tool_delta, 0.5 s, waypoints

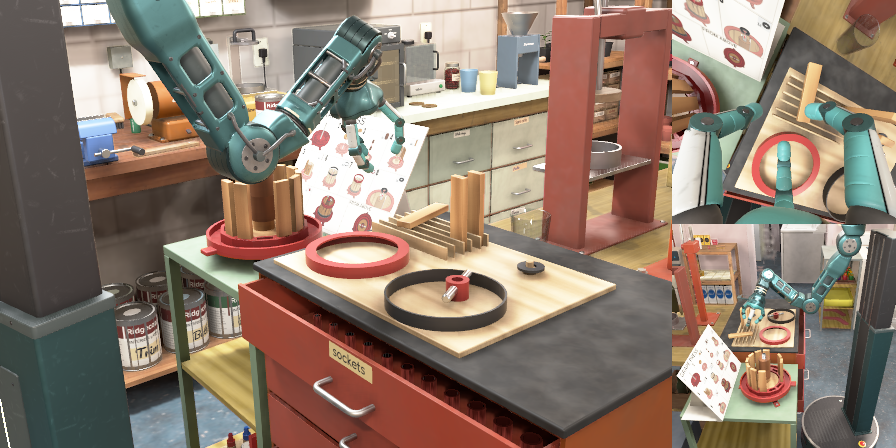R 60 320 1363, 30 93 23, 56 3 -83, 57, tips 0 -38 153, 32 18 153, -32 18 153. Base. Camera 481, -1 32 95, 100 4 0

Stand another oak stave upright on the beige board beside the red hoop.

R506546566488467566506t500498500i502501500m498501500 B500500500
